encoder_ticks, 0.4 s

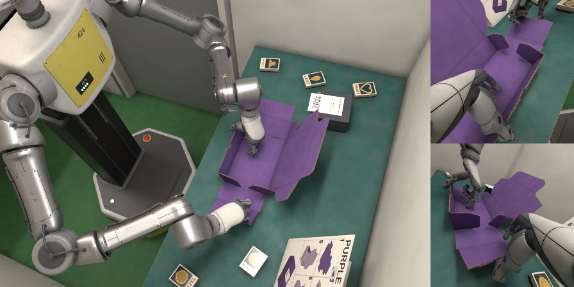R joints 38 52 -49 99 76 -41 -6, 655 -188 56, 0 24 -97, 66 73 18, 29, tips 14 19 123, 17 81 123, 7 47 81, -11 43 71. L joints 40 29 -46 101 53 -86 36, 574 69 36, -46 0 -89, -79 46 41, 62, tips 10 4 133, 16 -102 132, 7 -47 80, -11 -44 71. Torso joints 759. Base. Camera 874 -486 1188, -29 39 -87, 91 39 -13
2479,2639,1495,3180,2912,1584,1981,29,14,19,123,17,81,123,7,47,81,-11,43,71,2503,2373,1523,3196,2646,1067,2463,62,10,4,133,16,-102,132,7,-47,80,-11,-44,71,759,0,0,2048

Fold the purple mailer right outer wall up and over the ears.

2487,2640,1497,3189,2907,1574,1998,27,14,21,123,16,81,123,7,47,80,-11,43,71,2506,2368,1518,3176,2655,1065,2454,68,10,0,134,16,-122,130,7,-47,80,-11,-44,71,759,0,0,2048
